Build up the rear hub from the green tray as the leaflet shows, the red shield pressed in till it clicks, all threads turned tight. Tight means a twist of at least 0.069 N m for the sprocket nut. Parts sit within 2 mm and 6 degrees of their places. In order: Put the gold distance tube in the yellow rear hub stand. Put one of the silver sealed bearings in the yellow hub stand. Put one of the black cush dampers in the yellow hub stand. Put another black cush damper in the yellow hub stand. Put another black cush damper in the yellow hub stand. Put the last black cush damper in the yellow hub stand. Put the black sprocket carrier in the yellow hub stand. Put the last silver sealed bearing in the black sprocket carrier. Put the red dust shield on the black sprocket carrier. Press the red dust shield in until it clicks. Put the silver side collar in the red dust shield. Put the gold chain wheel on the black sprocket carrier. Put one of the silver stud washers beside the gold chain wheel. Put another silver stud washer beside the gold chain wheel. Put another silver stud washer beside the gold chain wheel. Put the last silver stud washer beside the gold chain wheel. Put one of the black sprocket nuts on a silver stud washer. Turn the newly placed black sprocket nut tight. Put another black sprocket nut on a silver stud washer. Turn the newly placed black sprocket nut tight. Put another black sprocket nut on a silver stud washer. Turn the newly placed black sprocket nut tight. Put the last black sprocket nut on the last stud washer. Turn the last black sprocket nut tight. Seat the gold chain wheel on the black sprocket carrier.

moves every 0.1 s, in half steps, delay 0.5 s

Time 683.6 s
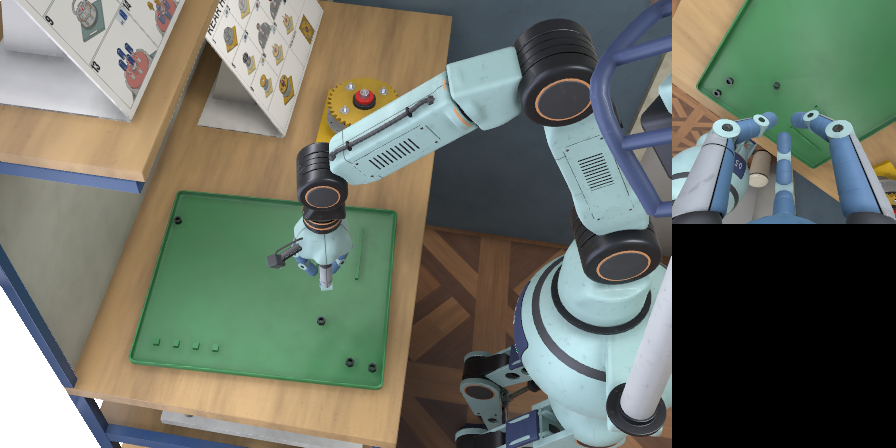C554 R498783427500600500486500599019t500482647i515509647m485509646e571672432

R501556501
R500532500
R500516500
hold
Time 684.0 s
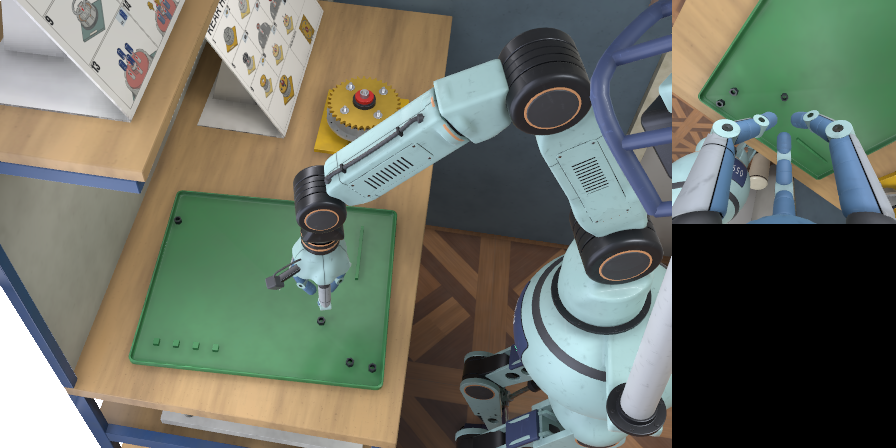C554 R498791422500600500485500599019t500482647i515509647m485509646e567674430

hold
hold
hold
hold
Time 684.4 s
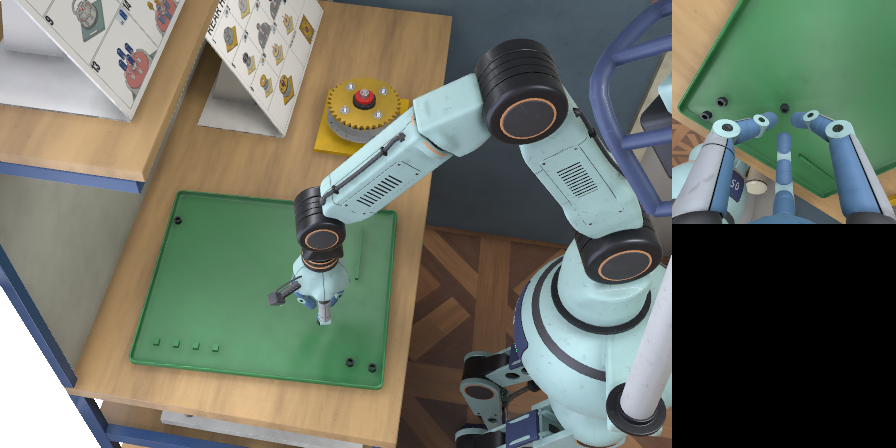C554 R498801422500600500485500599019t500482647i515509647m485509646e561678429

hold
R500504500500504500500
R499512499500508500500
R497522500500512500500
R497530500500512500500
R500534500500508500500
R500534500
R500524500
